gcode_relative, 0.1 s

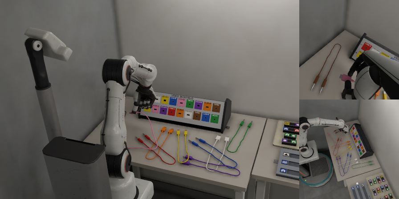R 595 159 124, -37 22 -90, 93 16 -34, 6, tips 24 45 155, 26 81 157, 9 64 89, -14 62 79, -31 59 71. Base. Camera -923 -628 1178, 79 36 -50, 38 -92 -7

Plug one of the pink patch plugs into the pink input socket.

G91 G1 X8.9 Y-6.4 Z2.8 A-4.3 B2.3 C-5.7 S0.0
M100 (thumb) 1.0 2.2 -1.0
M100 (index) 1.0 -1.0 -2.0
